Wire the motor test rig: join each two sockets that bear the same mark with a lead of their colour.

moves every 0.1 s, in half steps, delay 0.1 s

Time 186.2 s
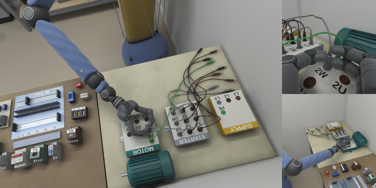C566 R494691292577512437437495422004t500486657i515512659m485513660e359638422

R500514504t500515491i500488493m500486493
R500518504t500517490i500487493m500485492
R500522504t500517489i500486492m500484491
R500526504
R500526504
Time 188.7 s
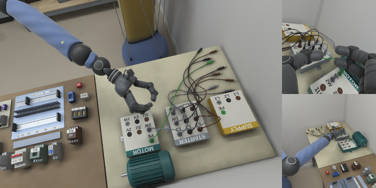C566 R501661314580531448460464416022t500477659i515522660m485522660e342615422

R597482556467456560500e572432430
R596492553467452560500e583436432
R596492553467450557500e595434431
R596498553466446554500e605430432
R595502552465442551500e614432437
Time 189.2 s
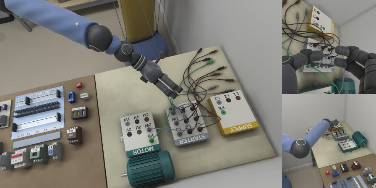C566 R525660328574558467521433429022t500477659i515522660m485522660e360598405

R593504551466440550500e626428441
R594508554466436550500e639426446
R595508552467432548500e646424455
R591510550469432544500e655426462
R588514551471430544500e661430472
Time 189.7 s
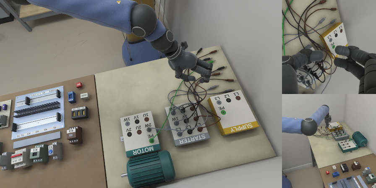C566 R549663341558580484578440481022t500477659i515522660m485522660e393579390

R587512550473430540500e663432485
R585516549475430537500e662450495
R582518545479430534500e661460506
R580524546482428533500
R579522543483428532500e670472527
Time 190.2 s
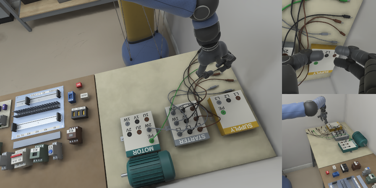C566 R570668353535593495583471547022t500477659i515522660m485522660e433563387

R574526540484430530500e660512533
R569534540487434527500e648530538
R566542538491436525500e649524548
R562554529492440523500e649538557
R558568523493444521500e649554566
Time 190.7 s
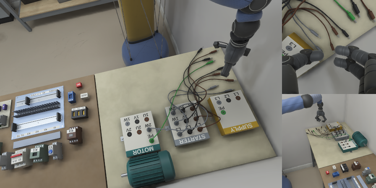C566 R588678362513599500544494590022t500477659i515522660m485522660e473563395

R550584516495454518500e638572569
R538590505497466514500e621576575
R525590500497478510500
R513568493495490504500
R499498502500500500500 B500500500
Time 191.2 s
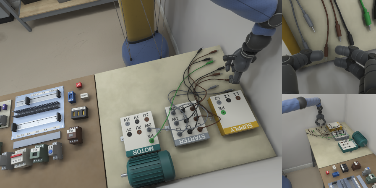C566 R597697364500600501514499599022t500477659i515522660m485522660e504578412

R500504500
hold
hold
hold
R498498504i500499500
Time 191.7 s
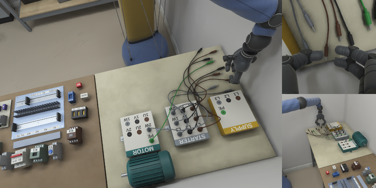C566 R598697363500600501513499599022t500477659i515522660m485522660e504578412

R499508502500500496500
R501520498500500491500t500502499i500498499m500498499
R502530496t500500499i500499500m500499500
R503534495500498496500t500502499i500499499m500498499
R506536497t500504499i500497499m500497499
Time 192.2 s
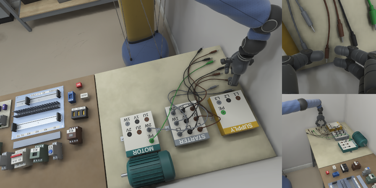C566 R598702363504600502513498599020t500478658i515520660m485521660e502581410

R504536497498500499500t500505499i500496499m500496499
R504530502t500501501i500498501m500498501
R502522501t500499501i500500501m500500501
R499518502498498499500t500501500i500499500m500499500
R497514501t500499500i500499500m500499500
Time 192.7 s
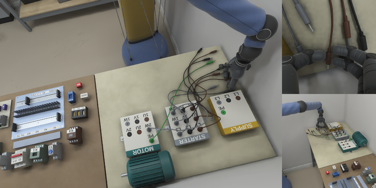C566 R599710362505600501512498599015t500481658i515518660m485518660e505587413

Rt500502499i500498500m500498499
Rt500503499i500497500m500497499
Rt500504499m500497499
R498504504i500497500m500497499
Rt500502500
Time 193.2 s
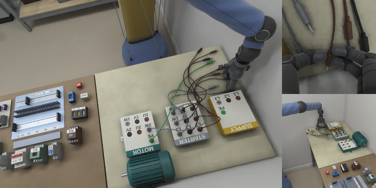C566 R599711361505600501512498599008t500484656i515515657m485515659e505588414

Rt500502500m500497500
Ri500498501
Rt500502500
Rt500503500m500497499
R493492501500502500500t500508497i500494499m500493497
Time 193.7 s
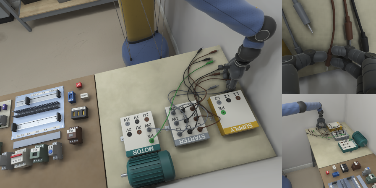C566 R599711362505600501512498599007t500485656i515514658m485514659e505588413

R485470499t500513493i500489496m500488494
R476438494499508502500t500516490i500486493m500486492
R467406489497516505500t500516490i500486492m500485492
R465388481495532504500i500486493
R466382475496552498500t500516490
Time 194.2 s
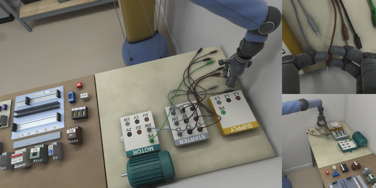C566 R594698359503600499520501598003t500487657i515512659m485513659e498580408

R473392467497572489500e439456462
R482406458497588485500t500517490i500486492m500485492
R494424458500598479500
R500440459502602476500
R500448454502604471500
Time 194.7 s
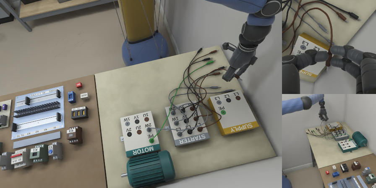C566 R589673349512599490581496559003t500487657i515512659m485513659e481570398

R499456452504604468500e444526478
R494458449507600463500e435534478
R489460446508596456500e422542476
R482460438510594453500e414550478
R476474439512588449500i500485492m500484492e408564481
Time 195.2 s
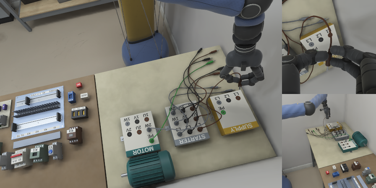C566 R588662334529593476590465473003t500487658i515512659m485513659e463576392

R471472432513584443500
R465476431512578440500
R459482430516572438500
R455484428516566433500t500518488i500485492m500484491e390600508
R449486426517560432500e390602517
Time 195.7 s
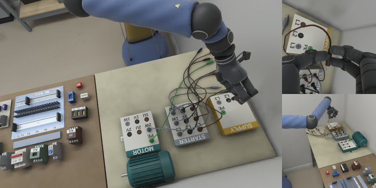C566 R580656315550577459524443421002t500487658i515511659m485513660e437594389

R439486428516554429500e390606526
R427490433516544429500
R417492439514536428500
R407494445511528433500e399604552
R394498451506522439500e399590554
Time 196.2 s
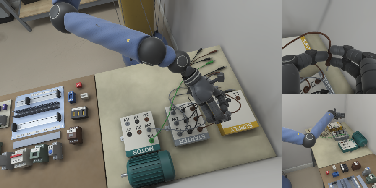C566 R562653296568548444458464417002t500487658i515511659m485513660e409620396

R387498461500514445500e402580558
R380502473496508452500e406570560
R376504485493506459500e409560562
R374506497492504464500e411552563
R377510512492502468500e411544563
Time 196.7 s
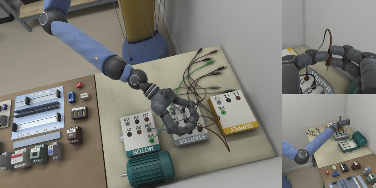C566 R531652287575519437438488422002t500487658i515511660m485513660e383638411

R377512528493500476500
R384516548495500484500
R394524565
R411546570497498496500e417510564
R432578561e441516557
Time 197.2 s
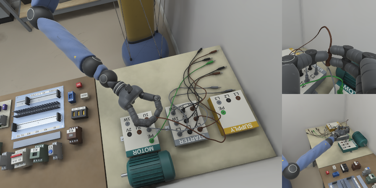C566 R500657297576506436436496424002t500487658i515511660m485513660e358645428

R454602546e472530546
R474608527e498538533
R490592515e512536520
R498572508e517528511
R500542504
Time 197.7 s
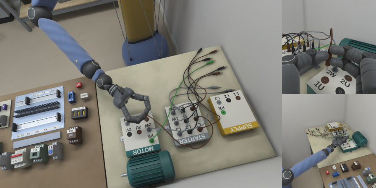C566 R491681305577504436437496423002t500487658i515511660m485513660e350651439

R502516505
hold
hold
hold
hold
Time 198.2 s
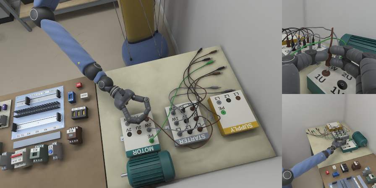C566 R490685305577504436437496423002t500487658i515511660m485513660e351654440

hold
hold
hold
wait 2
R504504502499500502500
R508510502
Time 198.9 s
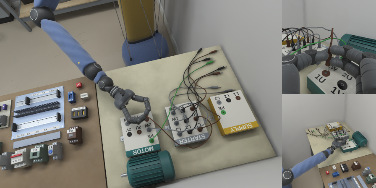C566 R491685305577505436437496423002t500487658i515511660m485513660e351654440

R508512502497500501500
R504510502
R502508501
R504504502
R501504503
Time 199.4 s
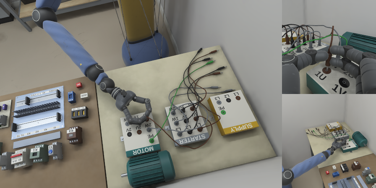C566 R492689305577504436437495423002t500487658i515511660m485513660e353655440

R497504505
hold
hold
hold
hold
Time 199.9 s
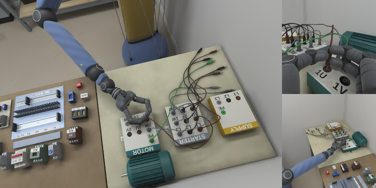C566 R491690305577504436437495423002t500487658i515511660m485512660e354656440

R497502505
R497506505
R497510505
R498512504
R498512504
R497516505
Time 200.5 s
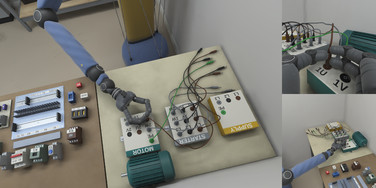C566 R491691306577504436437495423002t500487659i515511659m485512660e354657441

R500518504
R500522504
R498520504t500520486i500485491m500483490
R498526504
hold
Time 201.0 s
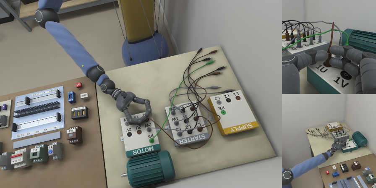C566 R491693306577503436437495423002t500487659i515511659m485512660e355658441

hold
R498510504t500519487i500485492m500484491e495494497
R500498504t500513491i500491495m500490494
R501494503501500503500t500501496i500502498m500501497
Rt500492500i500510501m500509500
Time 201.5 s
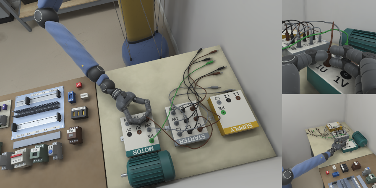C566 R491693306577504436437495423002t500486659i515511659m485512660e354657440

Rt500490500i500511501m500510500
R498492508t500490501i500510502m500509501
R485484519t500496501i500504501m500504501
R468474530t500499500m500501500
R454448539t500501500
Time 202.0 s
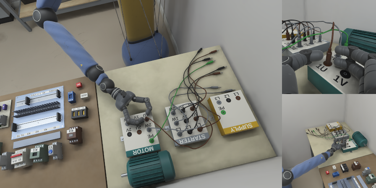C566 R490692307577505436437495423023t500476659i515522660m485522660e352656442

R455420544499500502500e429452521
R476398548495496509500e430434507
R504394555492492518500e442426493
R541406563487486532500
R564424571482480545500
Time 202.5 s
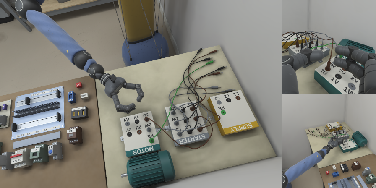C566 R482673319578508437438488422023t500477659i515522660m485522660e335642445

R579444576476474553500
R581460576472470555500
R586472577467464560500e526446439
R583482573465460560500e537446433
R581490572463456559500e550452429
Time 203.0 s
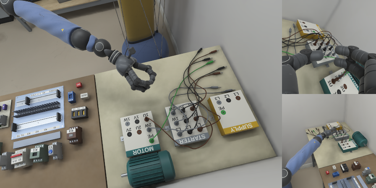C566 R501660338581532451472448420023t500477659i515522660m485522660e335628434

R583494573460454560500e563456427
R581498572459450558500
R581498572460446556500
R580504571461442554500
R581504569461438554500e606444419
